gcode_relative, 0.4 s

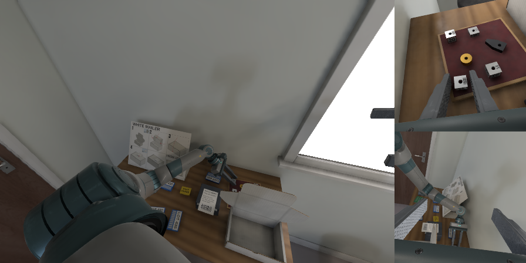R 543 -60 600, -18 93 -33, 95 25 19, 128. L 612 239 30, 27 -67 -69, -93 -38 0, 37. Base. Camera 118 61 781, 56 55 -62, 70 -71 0

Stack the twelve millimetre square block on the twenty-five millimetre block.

T2 G91 G1 X-0.1 Y1.1 Z-0.2 A0.0 B0.0 C0.0 S0.0
